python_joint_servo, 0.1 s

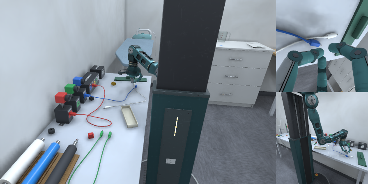R joints -47 8 103 9 -113 63, 370 245 58, 52 -8 -85, 83 -21 52, 14, tips 0 -5 150, 20 12 153, -15 9 153. Torso joints 730. Base. Camera -884 119 596, 89 7 -45, 10 -99 4
arm.servo_j([-0.827, 0.135, 1.799, 0.162, -1.965, 1.107])
arm.gripper.move(0.014)
arm.move_thumb(0.000, -0.005, 0.150)
arm.move_index(0.020, 0.012, 0.153)
arm.move_middle(-0.015, 0.009, 0.153)
torso.move(0.730)
base.move(0.000, 0.000, 0.000)

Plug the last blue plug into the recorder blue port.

arm.servo_j([-0.839, 0.184, 1.691, 0.163, -1.934, 1.150])
